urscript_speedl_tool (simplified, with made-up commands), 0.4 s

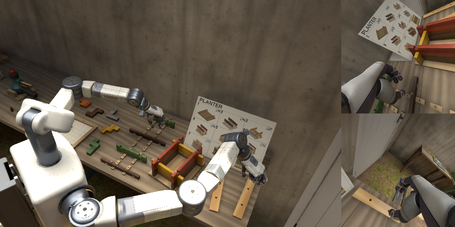R 382 999 756, 0 100 1, 88 0 -48, 54, tips 15 12 124, 24 81 125, 6 81 125, -10 40 66, -22 39 59. L -53 1021 1110, -3 100 1, -97 -2 -22, 24, tips 15 -27 125, 24 -67 126, 7 -66 125, -10 -40 66, -21 -39 59. Base. Camera 1994, 2 64 77, 100 -2 0

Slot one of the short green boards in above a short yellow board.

right: speedl(in_tool([0.000, 0.000, 0.000, 0.00, 0.00, 0.00]), a=5)
right: rq_move(112)
right: set_thumb([0.000, 0.000, 0.000])
right: set_index([0.000, 0.000, 0.000])
right: set_middle([0.000, 0.000, 0.000])
right: set_ring([0.000, 0.000, 0.000])
right: set_little([0.000, 0.000, 0.000])
left: speedl(in_tool([-0.127, -0.052, 0.050, 0.02, 0.02, -0.69]), a=5)
left: rq_move(191)
left: set_thumb([0.000, 0.000, 0.000])
left: set_index([0.000, 0.000, 0.000])
left: set_middle([0.000, 0.000, 0.000])
left: set_ring([0.000, 0.000, 0.000])
left: set_little([0.000, 0.000, 0.000])
set_base([0.000, 0.000, 0.000])
